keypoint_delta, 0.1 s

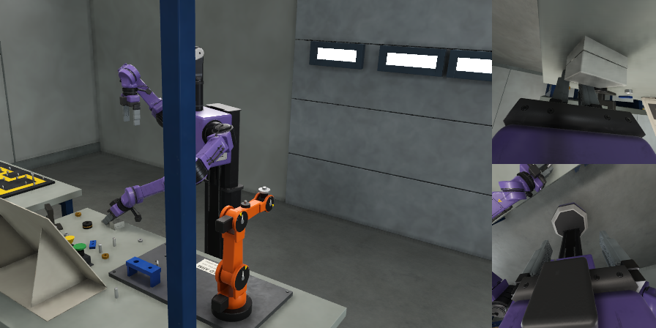R -519 485 2115, 0 100 0, -64 0 77, 94. L -601 906 1928, -66 70 27, -38 0 -93, 22. Base. Camera 925, 1 31 95, 100 -3 0

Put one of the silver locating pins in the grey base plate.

R500500500 L500500500508500520492500481 B500500500
